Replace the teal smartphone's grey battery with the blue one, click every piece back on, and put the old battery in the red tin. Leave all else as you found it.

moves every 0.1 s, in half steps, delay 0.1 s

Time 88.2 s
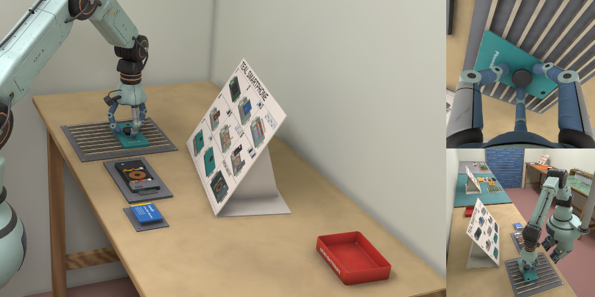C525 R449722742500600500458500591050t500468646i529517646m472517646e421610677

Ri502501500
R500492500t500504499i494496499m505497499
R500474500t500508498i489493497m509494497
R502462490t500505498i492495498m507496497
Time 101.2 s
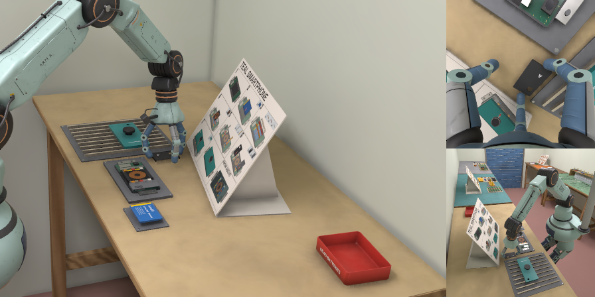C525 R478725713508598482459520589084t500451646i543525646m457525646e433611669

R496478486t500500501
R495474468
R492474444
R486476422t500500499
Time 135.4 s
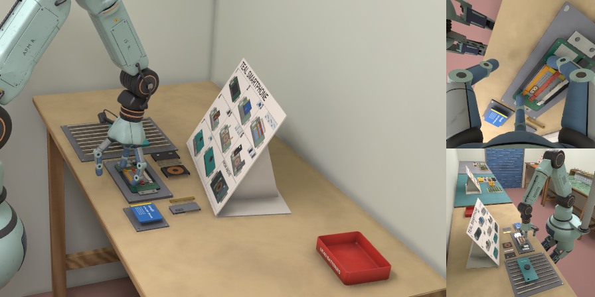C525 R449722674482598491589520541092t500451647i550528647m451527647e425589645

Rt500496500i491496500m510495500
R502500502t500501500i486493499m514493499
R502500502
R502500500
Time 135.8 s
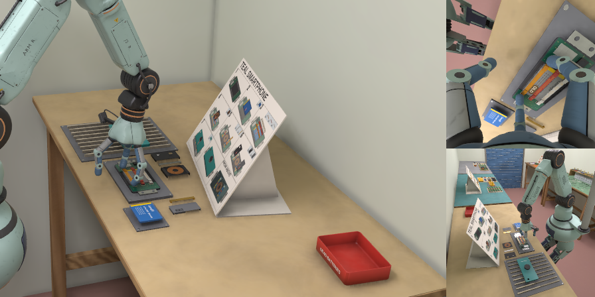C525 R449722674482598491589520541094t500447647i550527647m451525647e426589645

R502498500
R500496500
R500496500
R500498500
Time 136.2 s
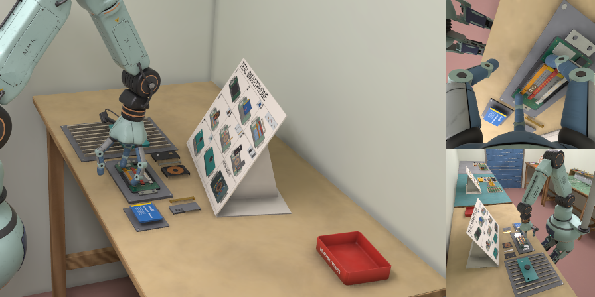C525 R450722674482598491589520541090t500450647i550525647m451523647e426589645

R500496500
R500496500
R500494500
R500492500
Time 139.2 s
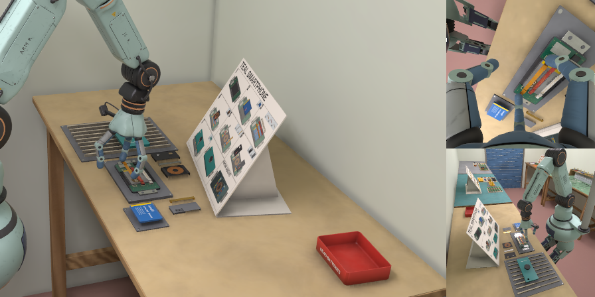C525 R450717674482598491589520541090t500450647i550524647m451523647e423587643

R470498487t500498500i490499500m511499500
R451504479t500497500i491499500m510500500
R437514470t500497500i491500500m509500500
R443526474i492500500m508500500
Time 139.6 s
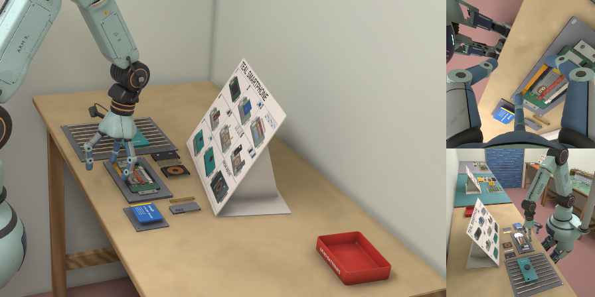C525 R440718670482598491589520541092t500448647i551525647m451524647e419584641

R459534481t500498500
R476528489i493500500
R492518496m507500500
R498512500t500497500i496501500m504501500
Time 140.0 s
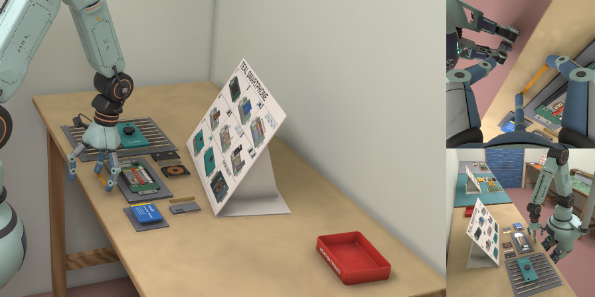C525 R434724667482598491589520541094t500446647i550525647m451524647e420585642

R500508500t500494500i501504500m498505500
R498504500t500492500i504506500m494507500
Rt500493500i505505500m494506500
Rm494505500
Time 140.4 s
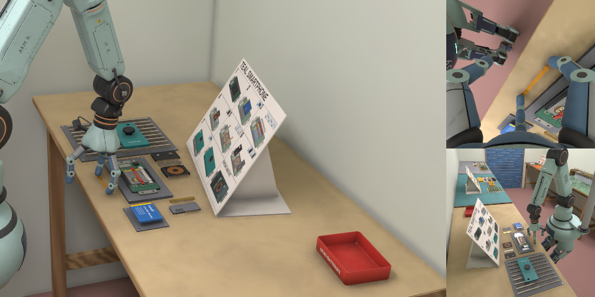C525 R434725667482598491589520541107t500438647i553531647m447530647e421586643

Rm497502500
Rm499500500
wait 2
R500492500
R500484500t500501500i499500500
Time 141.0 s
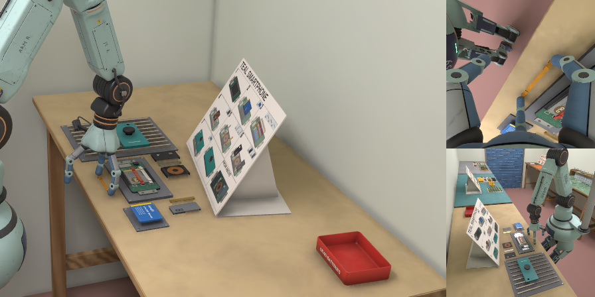C525 R434725667482598491589520541111t500437647i555532647m445532647e420586643

R506476502m501500500
R516472506
R536472517
R553476524
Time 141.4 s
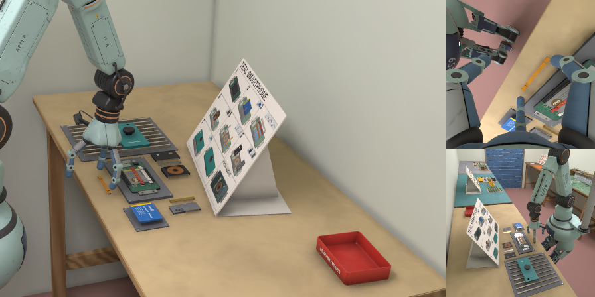C525 R436720668482598491589520541110t500437647i555532647m445532647e418584640

R565484528
R565494528
R555502526
R541506519
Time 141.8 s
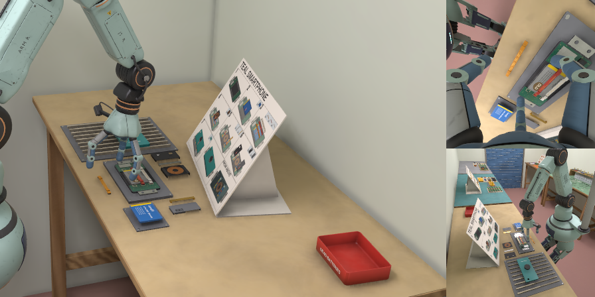C525 R448717673481598491589521541110t500437647i554532647m445532647e422586642

R524508511500500498500
R512506506
R504504502
hold
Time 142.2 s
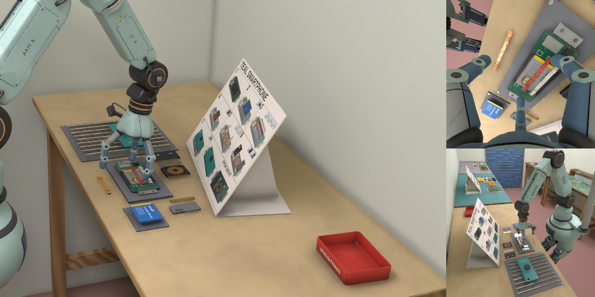C525 R454718676482598491589520541110t500437647i554532647m445532647e426589645

hold
hold
R496512500
R492520498
R494518498
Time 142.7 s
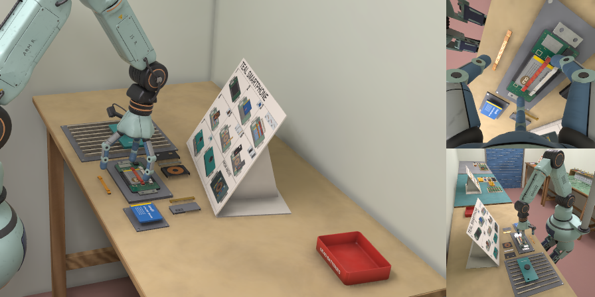C525 R454719676482598491589520541110t500437647i554532647m445532647e426590645

R498512500t500505500i495497500m504498500
R502506500t500511500i490494500m509495500
Ri490494500m509494500
R502500500t500507500i496497500m509494500
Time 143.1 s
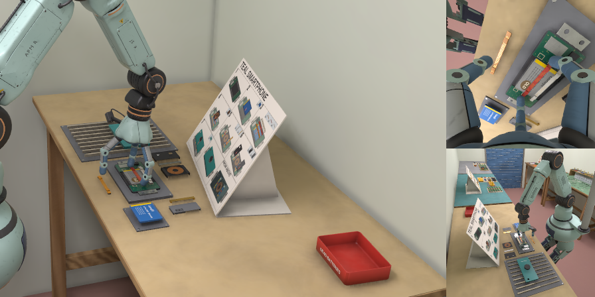C525 R454722676482598491589520541098t500445647i550529647m450529647e427591646

Rt500504500i500501500m499500500
R500500500t500504500i500501500
R502500500t500495500i494498500m504498500
R504500502t500500499i486493500m513493499
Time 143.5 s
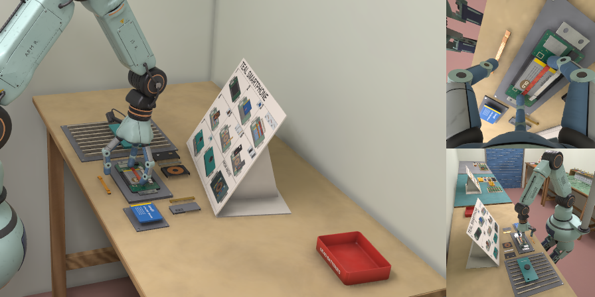C525 R454722676482598491589520541093t500451647i550528647m451528647e428591646

Rt500506499i481490499m517491498
R502500500
R500498500m518493498
R500496500
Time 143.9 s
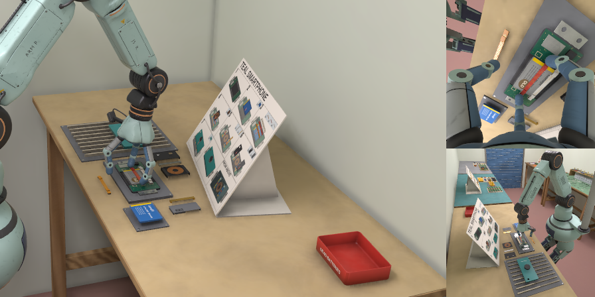C525 R455722676482598491589520541088t500454646i550525647m451524647e428591646

hold
R498498500
R498496500
R498494498
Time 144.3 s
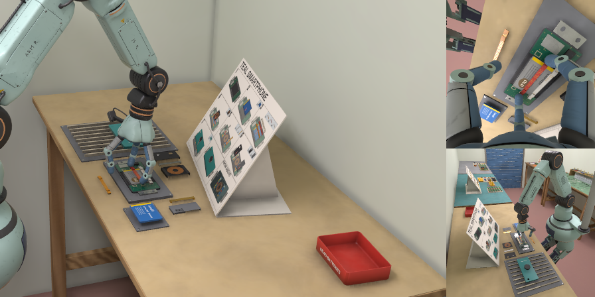C525 R455721676482598491589520541087t500456646i550524647m451523647e427591646

R500494500
R502494500i482496498
R500490500
R500484500
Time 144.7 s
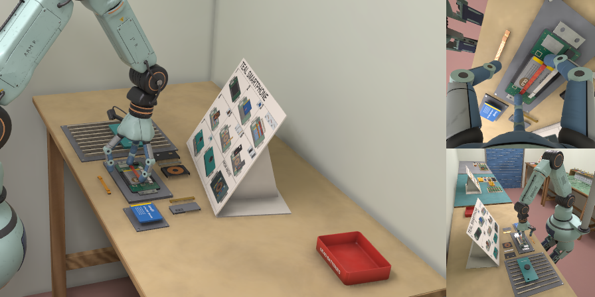C525 R455720676482598491589520541086t500456646i550522647m451522647e427590645

R500482500
R500488500
hold
hold
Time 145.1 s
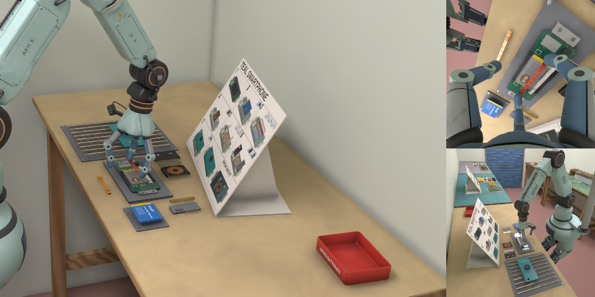C525 R455717676482598491589520541086t500456646i550522647m451522646e425589644

hold
R496498490t500498500i484498499m516497499
R489496478t500497500i485499499m515498499
R479500459t500497500i487499499m514499499
R474506445500502500500t500497500m513499499
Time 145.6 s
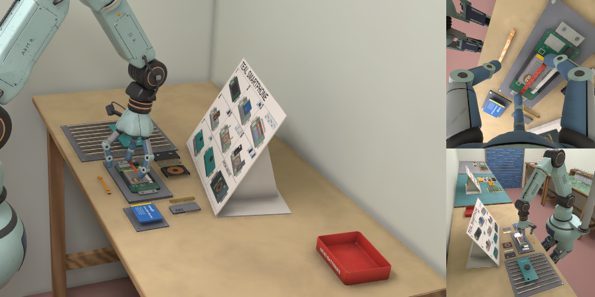C525 R453717674482598491589520541087t500454646i550522647m450522647e424588643

R470514435i488500499
R468520433m512499500
R476526445m511499500
R483528464t500499501i488499500
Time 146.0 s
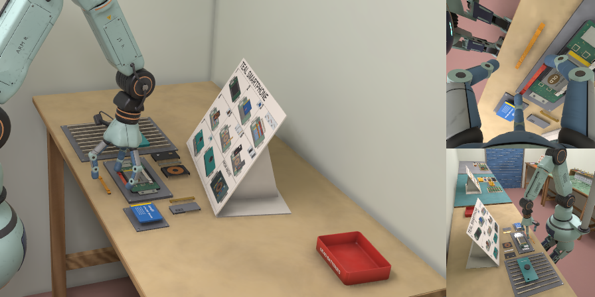C525 R446720659482598492589520540089t500451646i550523647m451523647e422585637

R491522482i489499500
R496514494i490498500m510498500
R500510500t500496500i493500500m507500500
R500508500t500491500i500504500m499504500
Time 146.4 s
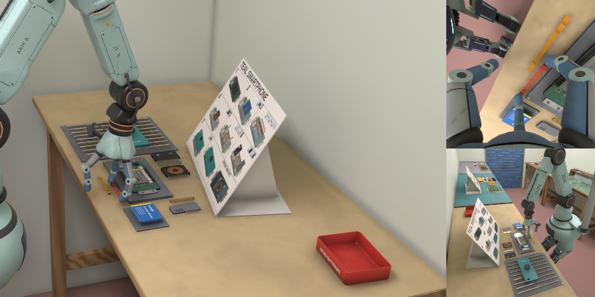C525 R444724656482598492589520540090t500450647i550524647m450523647e424586638

Rt500488500i505507500m495507500
R498502498t500490500i506507500m494507500
R498500500i506507500m495507500
Ri503503500m498503500
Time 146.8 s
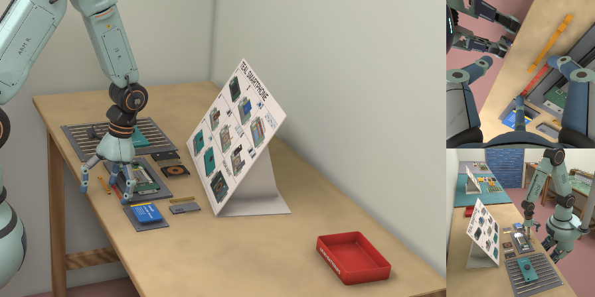C525 R444725656482598491589520540108t500438647i554530647m446530647e425586638

Ri500501500
Ri500499500
hold
R500492500
R500484500t500501500
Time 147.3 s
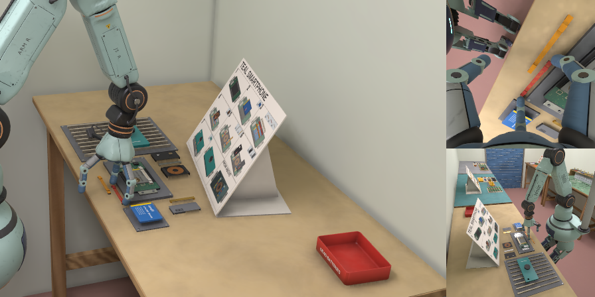C525 R444725656482598491589520540111t500437647i555532647m445532647e425586638

R506476508t500505500i495497501m505497501
R513470520t500500499i500501500m499500500
R527470541t500503500i496498500m504497500
R538476559t500498500i501501499m499501499
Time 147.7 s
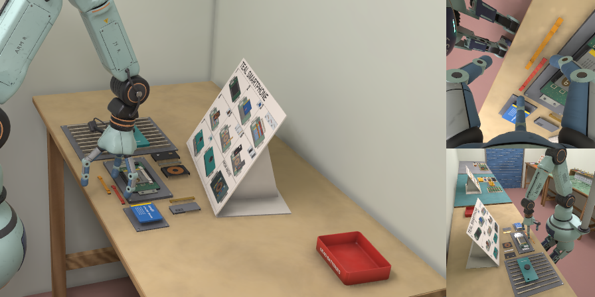C525 R446719659482598491590520540107t500439647i553531647m446531647e422584637

R544486569
R546494569
R538502557
R529506545
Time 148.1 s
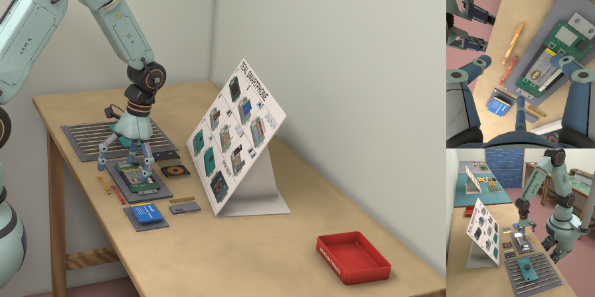C525 R456717673482598491589520540109t500438647i554531646m446531646e426589644

R517508528502498500500
R508508512
hold
R502502500
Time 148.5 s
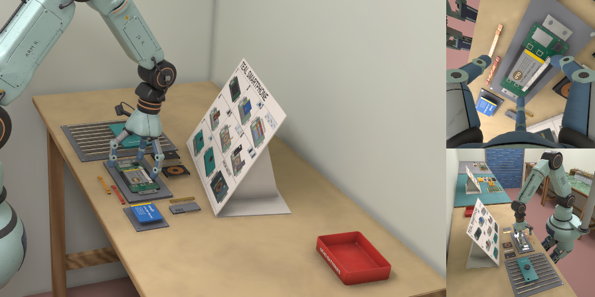C525 R459718678481598491589520541109t500438647i554531646m446531646e428591646

R502500500
hold
R500502500
R496510498
R494518498
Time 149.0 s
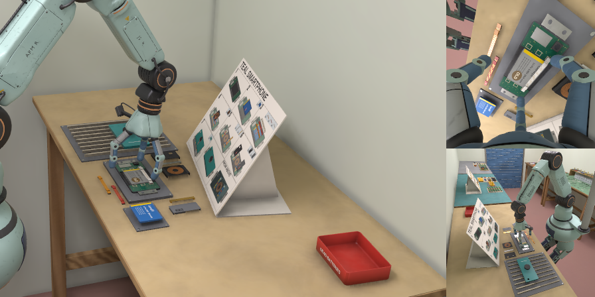C525 R459719678482598492589520541109t500438647i554531646m446531646e429592646

R498518498
R500512500t500507500i494497500m505497500
Rt500513500i489494500m511494500
R502502500i489493500m511494500
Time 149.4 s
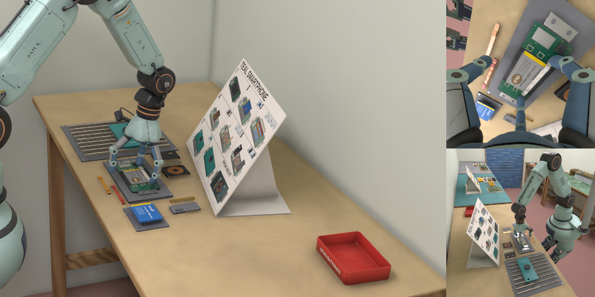C525 R459722678482598491589520541102t500441647i551530646m448530646e430593647

R502500500i499499500m505497500
Rm500501500
R502500500t500493500i495498500m504498500
R502500502t500496500i490495500m509495500
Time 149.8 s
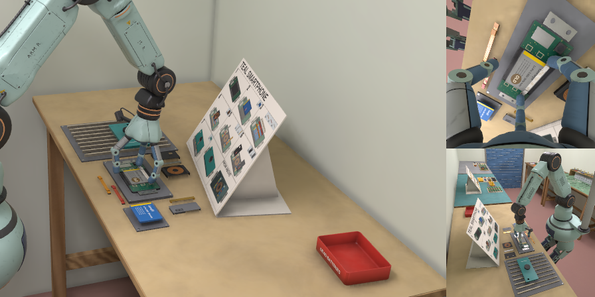C525 R459722678482598492589520541093t500450647i551528646m451528646e430593647

R504500502t500501500i485493500m514493500
Rt500505500i485493500m515493500
Rm515494499
R500498500
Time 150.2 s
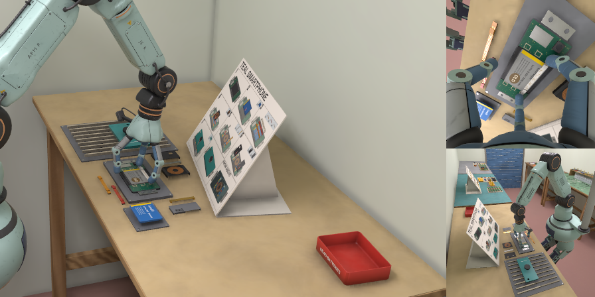C525 R460722679482598492589520541091t500450647i550525647m451524647e430593648

R500496500
hold
R500498500i485496499
R500496500
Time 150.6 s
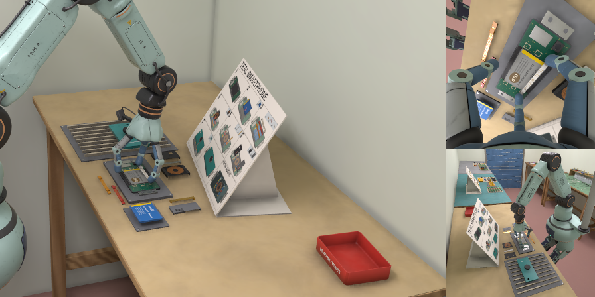C525 R460721679482598492589520541090t500451647i550524647m451523647e430593647

hold
R498494500
R500492500
R500490500
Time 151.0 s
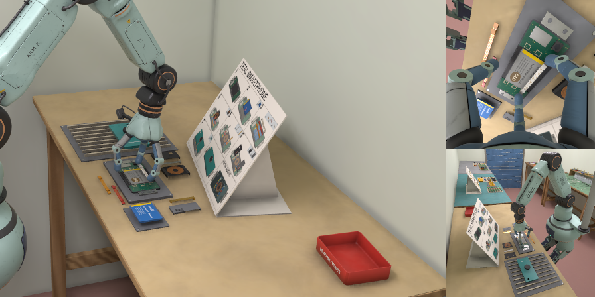C525 R460720679482598492589520541090t500451647i550524647m451523647e429592647

R500486500
R500482500
R500488500
hold
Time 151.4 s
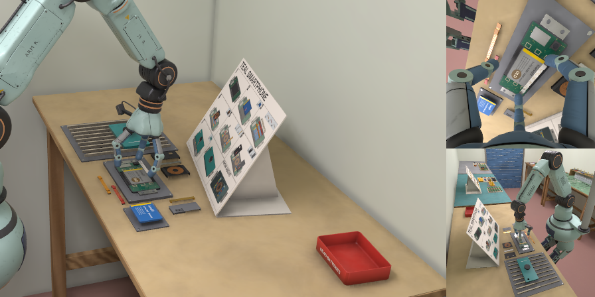C525 R460717679482598492589520541090t500451647i550524647m451523647e428591646

R500500500
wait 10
R486498502t500499500i486497499m514498499
R470496503t500498500i488498500m512499500
R448500507t500497500i489499500m511499500
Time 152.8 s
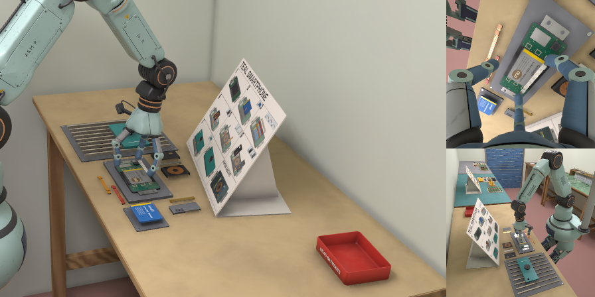C525 R459717679482598492589520541090t500451647i550524647m451523647e427591646

R428504510t500497500i490499500m510500500
R414512512t500497500i491500500m509500500
R410520511498500500500
R430526510i492500500m508500500
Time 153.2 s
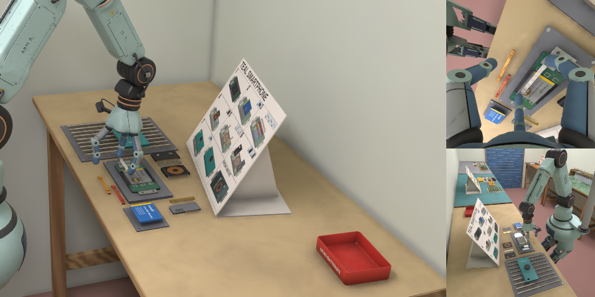C525 R441719681482598491589520541093t500447647i550524647m451524647e420587647

R452528507t500499500
R474524503
R490516502t500499500
R498510500t500497500i495501500m504501500
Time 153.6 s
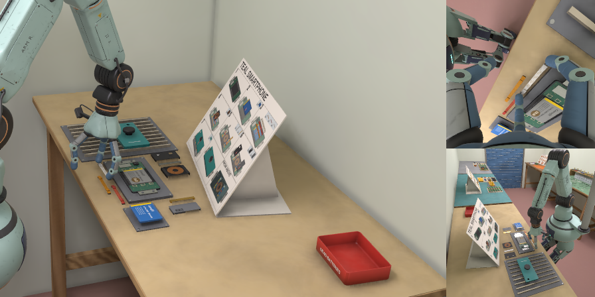C525 R432724682482598490589520541094t500446647i550525647m451524647e420589650

R500508500t500494500i501504500m499505500
Rt500492500i504506500m495507500
R498502498i505506500m494506500
Ri506506499m494505499
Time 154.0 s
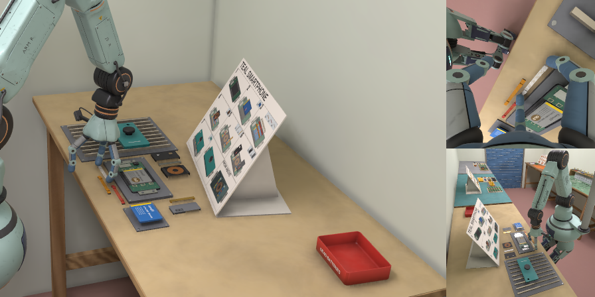C525 R432725682482598491589520541103t500439647i552529647m449529647e420589651

R500500500m497502499
Rm499500500
Ri500500501
R500498500
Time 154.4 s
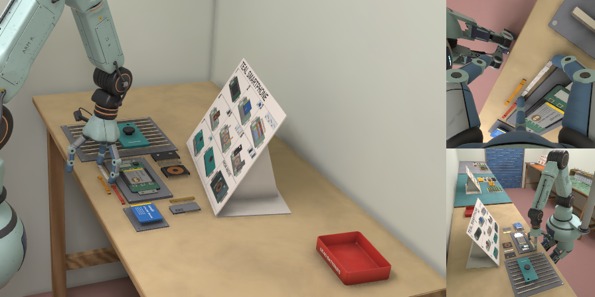C525 R432725682482598491589520541112t500437647i556533646m445532647e420589651

R500492500
R500486500t500506500i495497500m505498500
R500484500500496500500t500511500i491494500m510495500
R504486498500494500500i491494500m510495500
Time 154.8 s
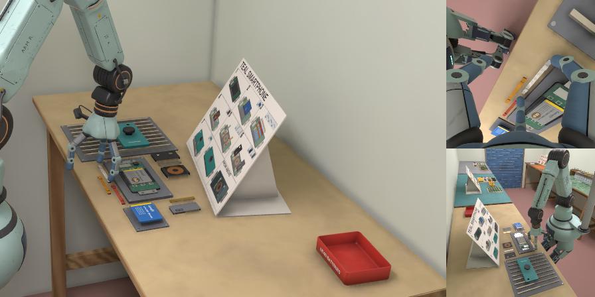C525 R432723682482598491589520541106t500440647i553531647m447531647e419588650

R510486498500486500500t500506500i490494500m510494500
R518484497500478500500t500503500i490494500m510494500
R522486497500470500500t500504500i490494500m510494500
R524490497500464500500t500505500i491495500m504497500
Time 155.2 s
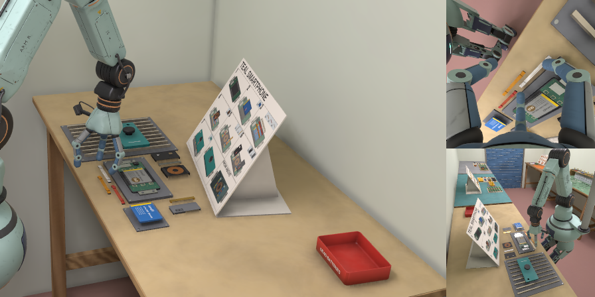C525 R436720681484598488581520555078t500450647i540523647m461523647e418587648

R524492495500464500500t500511500i495497500m504497500
R526494495500464500500t500501499i497499499m503498499
R526494495500462500500t500504499i493496498m509495498
R526496495498462500500i498499500m501499500
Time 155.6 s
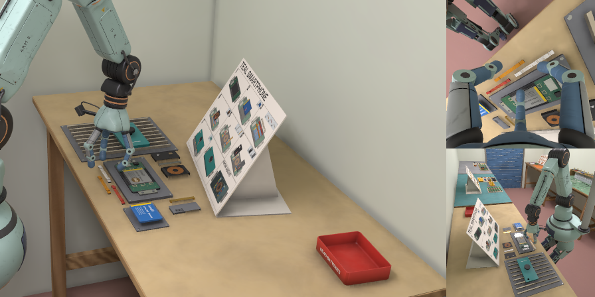C525 R441718680487598485565520574067t500456647i534520646m465520646e419587648

R526496495498464498500t500507499i495497499m504498499
R526498495500462498500t500504501i503501501m498502501
R526498495500462500500t500502500i498499500m502499500
R526498495500462500500i503502501m498501501
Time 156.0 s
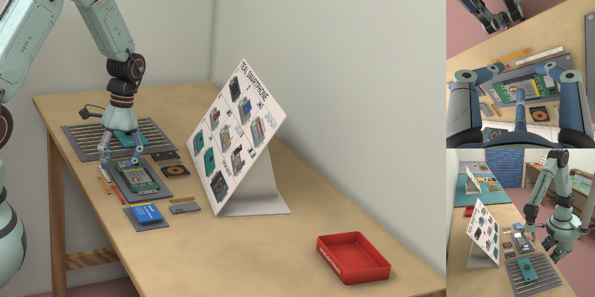C525 R447717679493598481538520590059t500461647i532518646m468519646e420588648

R526498495500462500500
R526500493500464500500
R526500493500464500500
R526500495500462500500
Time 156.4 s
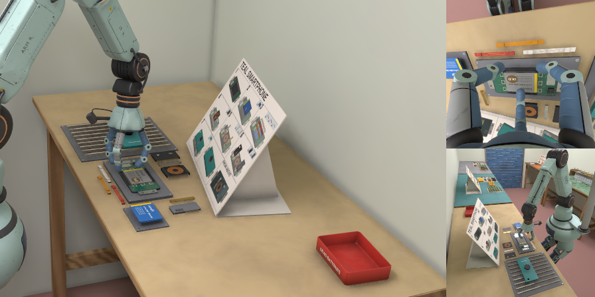C525 R452717677497598480515520597061t500461646i533519647m467519647e421588648

R526502495500462498500
R526502495500462498500
R526504495500462500500
R524504495498464500500
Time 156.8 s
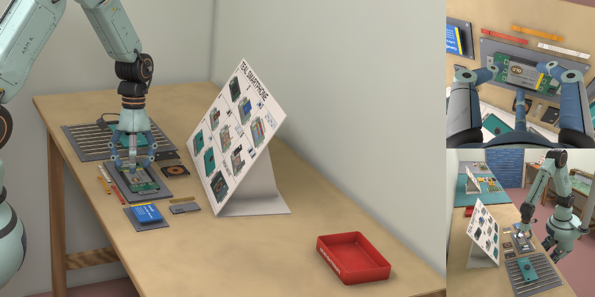C525 R458718676503598480486520597062t500461646i534519647m467519647e422588647

R520506495498466498500
R514506496500470498500
R508504498500480500500
R504504500500488500500
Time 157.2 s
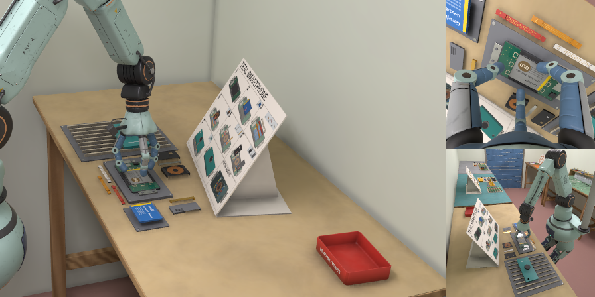C525 R462719675508598481463521591062t500461646i534519647m467519647e423589647

R502502500500494500500
hold
hold
hold
R498512498
